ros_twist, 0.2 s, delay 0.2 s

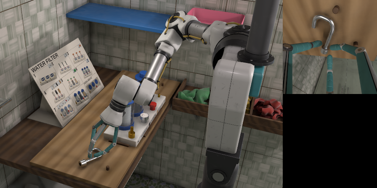R 472 -67 842, 29 34 -89, -79 61 -3, 28, tips 0 -29 199, 5 3 198, -22 12 200. Base. Camera -25 841 1702, 29 -82 -50, -93 -36 5

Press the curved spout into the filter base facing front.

twist: {linear: {x: 0.005, y: 0.010, z: -0.060}, angular: {x: 0.00, y: 0.00, z: 0.00}}
gripper: {position: 0.028}
thumb: {thumb_x: 0.000, thumb_y: 0.000, thumb_z: 0.000}
index: {index_x: 0.000, index_y: 0.000, index_z: 0.000}
middle: {middle_x: 0.000, middle_y: 0.000, middle_z: 0.000}
cmd_vel: {linear: {x: 0.000, y: 0.000}, angular: {z: 0.00}}
